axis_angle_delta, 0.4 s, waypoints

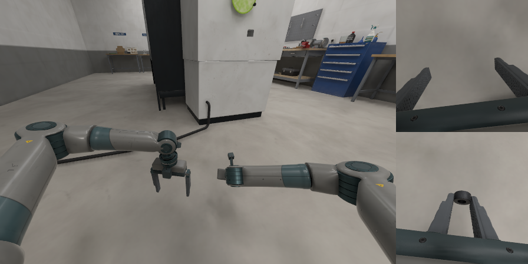R 734 -68 187, 71 0 -71, 0 -100 0, 32. L 547 189 241, 0 0 -100, -1 -100 0, 128. Base. Head 9 29. Camera 143 14 777, 87 13 -48, 15 -99 0

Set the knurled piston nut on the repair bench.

right gripper: 2.0
left position: 0.0 0.0 0.0; rotation: 0.99 0.06 -0.08 0.1
base: 12.5 -0.3 -7.1
head: 0.1 0.0
